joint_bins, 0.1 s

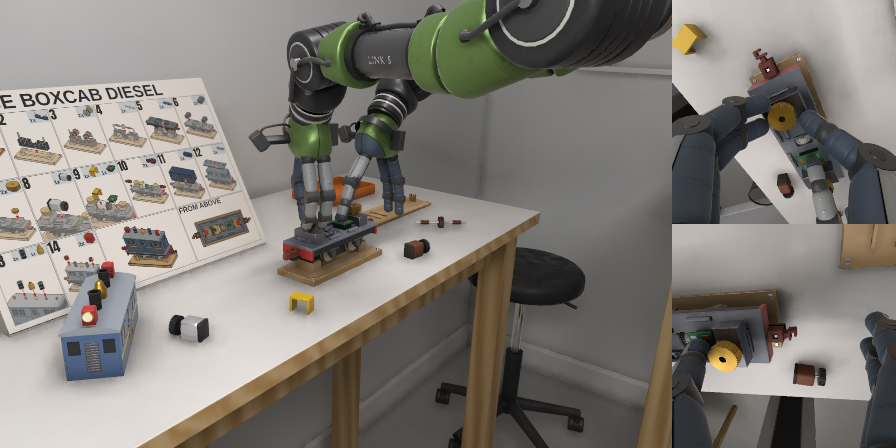R joints -3 17 61 49 -79 84, 554 -95 68, 1 14 -99, -2 -99 -14, 126, tips 0 -75 145, 12 74 147, -12 74 147. L joints -17 10 76 11 -51 161, 557 56 90, -3 2 -100, 85 -53 -4, 25, tips 0 22 145, 12 -20 146, -12 -20 146. Torso joints 843. Base. Camera 26 689 351, 58 -76 -31, -79 -61 2

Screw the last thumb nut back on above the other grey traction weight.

128 128 128 128 128 128 236 128 128 128 128 128 128 128 128 128 128 128 128 128 128 128 34 128 126 128 128 129 128 128 129 128 128 128 128 128
